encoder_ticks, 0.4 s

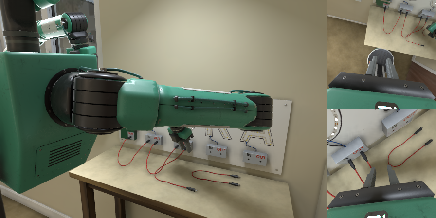R joints 81 41 -99 109 -128 78 -88, 611 -188 126, 41 -12 -91, -29 -96 0, 32. L joints 129 40 -84 134 -58 94 -76, 337 132 464, 20 4 -98, 15 -99 -1, 26. Torso joints 738. Camera -210 -586 532, 82 52 -23, 54 -84 0
2967,2512,925,3292,597,2941,1048,32,3517,2507,1096,3577,1388,3120,1189,26,738

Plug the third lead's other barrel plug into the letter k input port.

2943,2520,937,3320,592,3037,1237,32,3517,2506,1096,3577,1388,3120,1189,26,737
